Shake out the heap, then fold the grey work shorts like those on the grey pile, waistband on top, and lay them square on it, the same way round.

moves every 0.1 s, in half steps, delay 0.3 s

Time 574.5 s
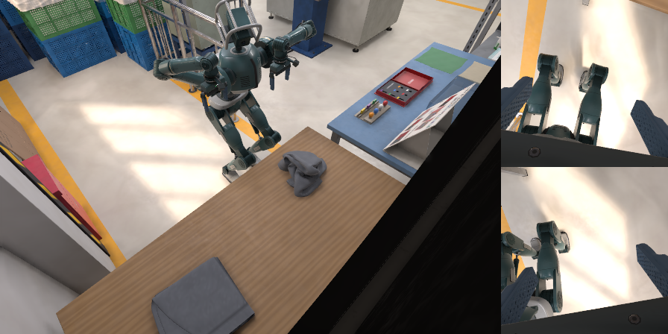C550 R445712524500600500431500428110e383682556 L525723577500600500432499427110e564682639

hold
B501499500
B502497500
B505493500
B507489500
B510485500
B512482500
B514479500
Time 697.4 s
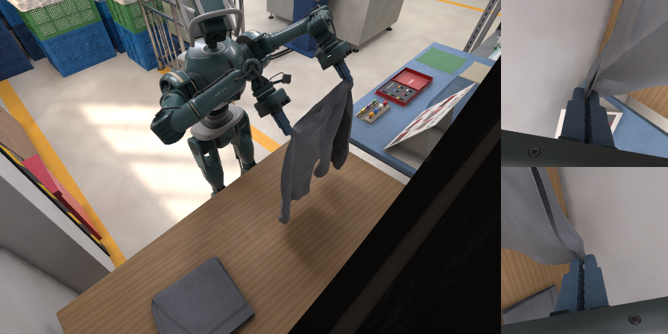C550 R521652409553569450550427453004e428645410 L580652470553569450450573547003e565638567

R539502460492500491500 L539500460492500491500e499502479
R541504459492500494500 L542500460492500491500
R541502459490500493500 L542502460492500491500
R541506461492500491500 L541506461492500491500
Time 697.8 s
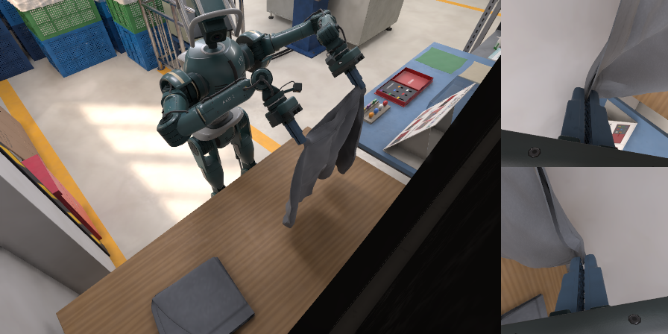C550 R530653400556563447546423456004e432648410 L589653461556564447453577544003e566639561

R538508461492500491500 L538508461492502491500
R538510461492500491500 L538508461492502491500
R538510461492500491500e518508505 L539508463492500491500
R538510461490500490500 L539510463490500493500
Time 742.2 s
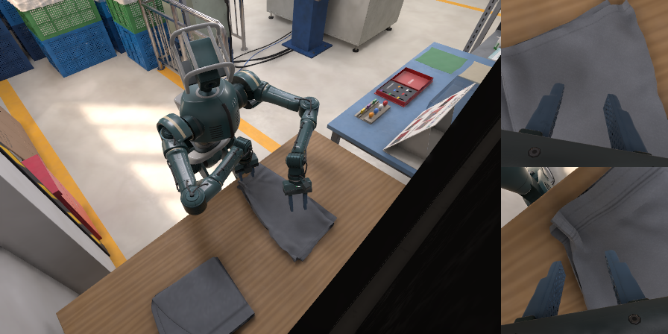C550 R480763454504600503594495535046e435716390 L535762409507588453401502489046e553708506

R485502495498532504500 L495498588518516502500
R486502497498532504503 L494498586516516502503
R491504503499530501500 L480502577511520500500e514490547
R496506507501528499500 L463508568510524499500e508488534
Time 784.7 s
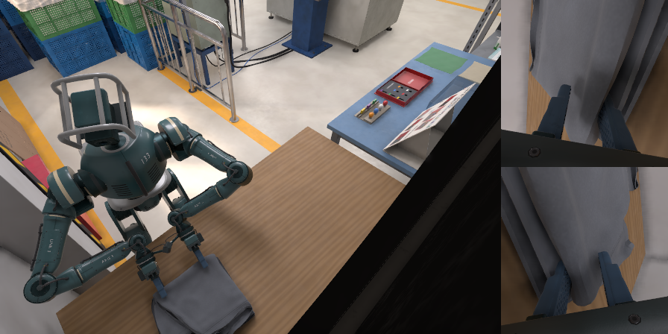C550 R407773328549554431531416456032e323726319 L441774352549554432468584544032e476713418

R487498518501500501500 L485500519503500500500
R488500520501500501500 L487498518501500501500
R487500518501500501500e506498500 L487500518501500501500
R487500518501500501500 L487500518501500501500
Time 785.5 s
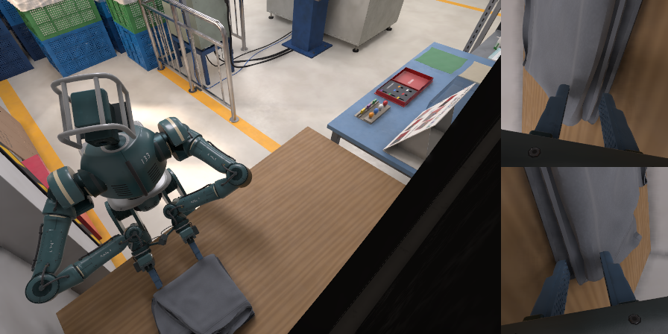C550 R400773336547557433533418454035e323727319 L434774361547557433467582546035e475715417

R494470506522500515517 L494472508522500515512
R497462506525500518500 L496464507525500518500
R497462506525502518525 L496462507525500518508
R497460506526502516500 L497462506526500516500
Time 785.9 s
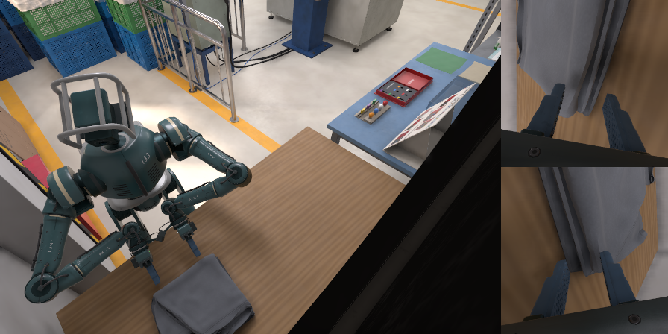C550 R398770340545563437537423448035e323727319 L432771364545563437463577552048e475714417

R497460503526500516514 L500460506526500516507
R496458487521498513500 L513458499519500515500
R499456467515500510507 L531454492512498510507
R501454458514500509500 L541454488513498507500
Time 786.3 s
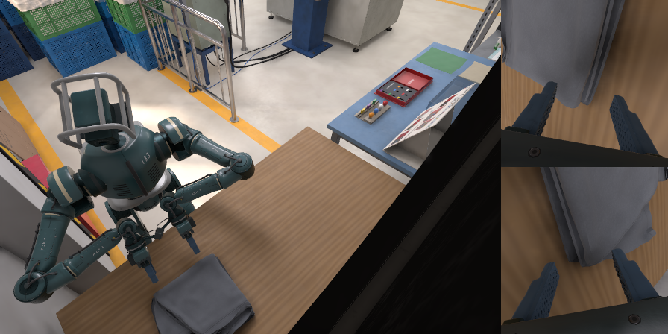C550 R397762341535579450545439435065e322720318 L431763365535579450454561565064e479706421

R501454455513498507507 L543452487513498507507
R501454458511498506500e480464500 L543452487511500509500
R501454458510500507507 L541452488510500507507e509472527
R501452458511500509500 L541454488510498507500e505474520
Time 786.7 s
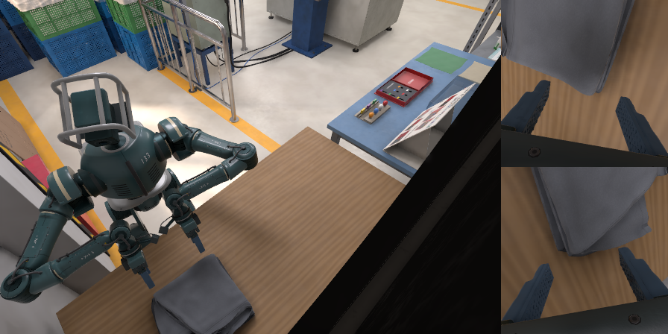C550 R397752334529587460551450429078e317713317 L437753364529587460449550571078e482700428

R500454456513498507507 L543452487511498506507e504474518
R500454456513498507500 L543454487511498506500
R500454456510500507508 L540452487510498507507
R501452458510500507500 L541452488511498509500
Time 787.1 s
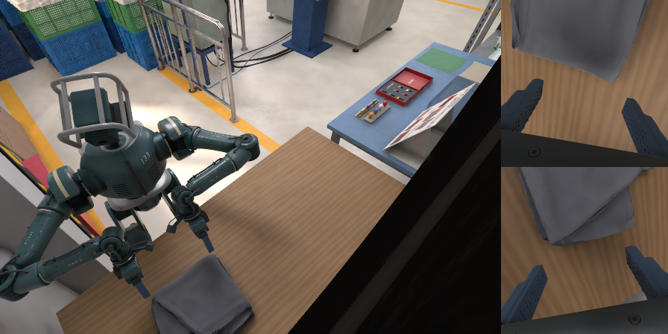C550 R397742325524591467554459426092e314706316 L446743361524591467446541574093e484694434

R501452458510498507507 L541452488513500507507
R501454458511498509500 L541452488511500506500
R501456460510500507500 L538454488508498506500
R501472475507500504500 L526470492507498504500
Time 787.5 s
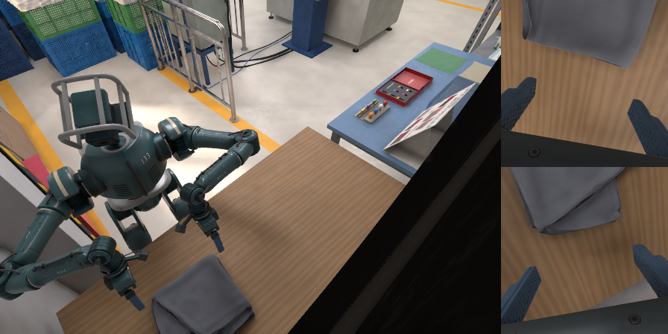C550 R398732316519595475557468424108e315702316 L455732359518595475443531576107e484690436

hold
hold
hold
hold
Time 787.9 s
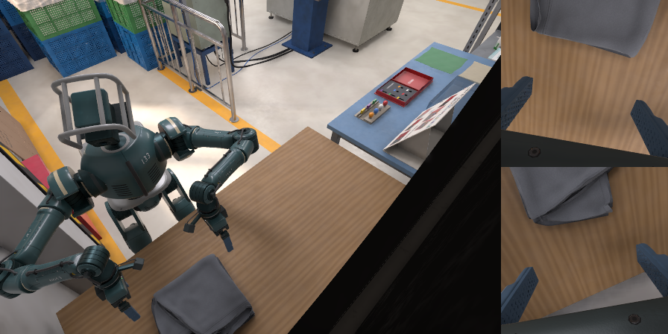C550 R398725309515597481559476423110e318698316 L462725357514597481442524578110e483687435

hold
hold
L501500501
hold
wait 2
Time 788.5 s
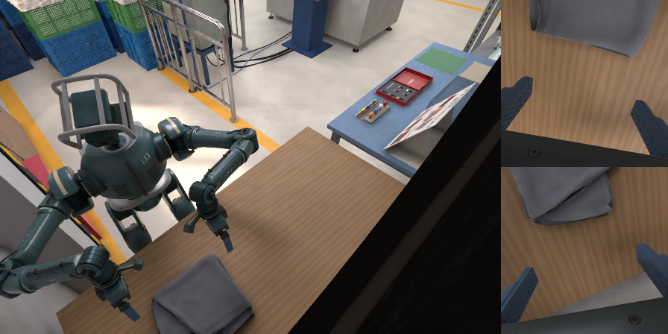C550 R398725309515597480558476423110e318698316 L462725357515597481442524577110e483687434

hold
hold
hold
hold
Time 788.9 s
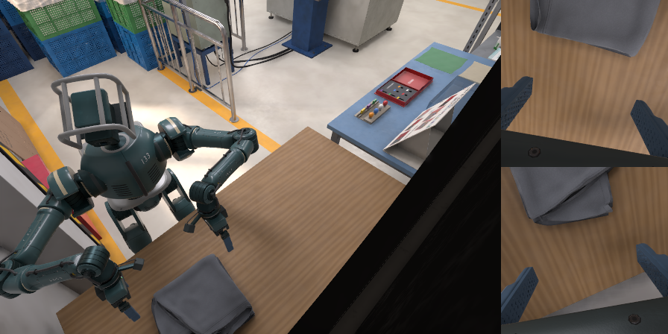C550 R398725309515597480558476423110e318698316 L462725357515597481442524577110e483687435

hold
hold
hold
hold
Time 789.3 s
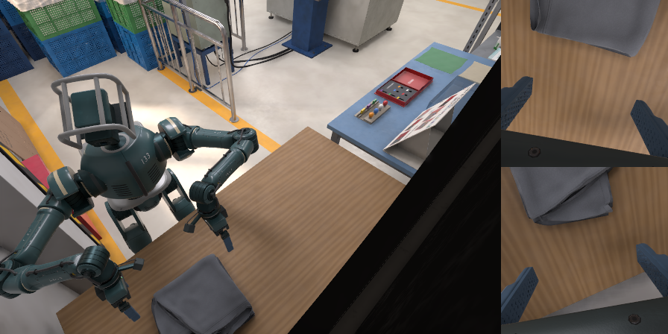C550 R398725309515597480558476423110e318698316 L462725357515597481442524577110e483687435

done
